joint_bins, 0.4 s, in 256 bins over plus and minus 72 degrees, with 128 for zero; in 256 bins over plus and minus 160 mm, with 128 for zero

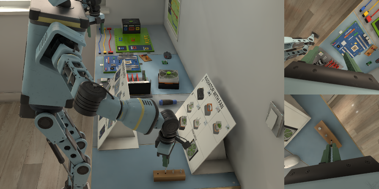R joints 70 82 -78 82 -92 66 -145, 376 -614 87, 1 -1 -100, -58 -81 0, 7. L joints 117 103 -97 141 -88 96 -28, 241 419 263, 0 1 -100, 91 41 1, 82. Torso joints 490. Base. Camera 13 -1534 1021, 23 82 -53, 97 -25 2

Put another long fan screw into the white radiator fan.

130 138 131 148 126 133 139 0 128 128 128 128 128 128 128 191 128 128 128 128
